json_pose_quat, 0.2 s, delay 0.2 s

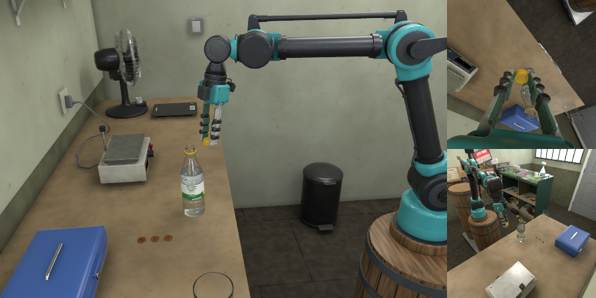R 893 -130 196, 15 10 -98, -57 82 0, 30. Camera 925 887 656, -7 -89 -44, -100 8 -2
{"arm": {"position": [0.893, -0.130, 0.196], "rotation": [0.085, -0.299, 0.950, 0.026], "gripper": 0.030}}

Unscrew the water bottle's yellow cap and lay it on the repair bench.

{"arm": {"position": [0.887, -0.138, 0.135], "rotation": [0.090, -0.013, 0.996, 0.001], "gripper": 0.000}}
